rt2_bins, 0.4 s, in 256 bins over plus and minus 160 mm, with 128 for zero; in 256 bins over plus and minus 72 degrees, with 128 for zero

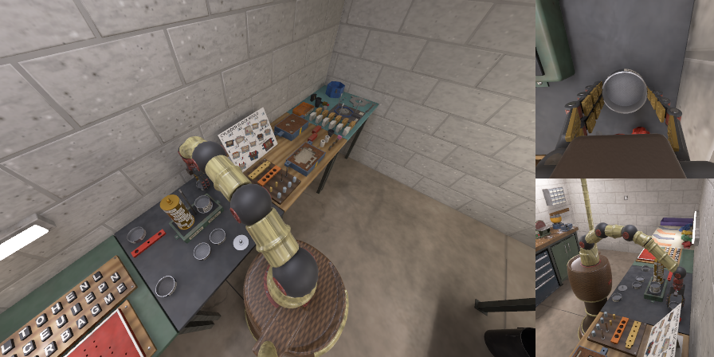R 793 -125 36, -1 0 -100, 100 0 -1, 79. Base. Camera 30 132 961, 39 -47 -79, -77 -64 0

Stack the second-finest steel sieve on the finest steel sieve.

0 128 129 144 128 128 128 121 128 128 128
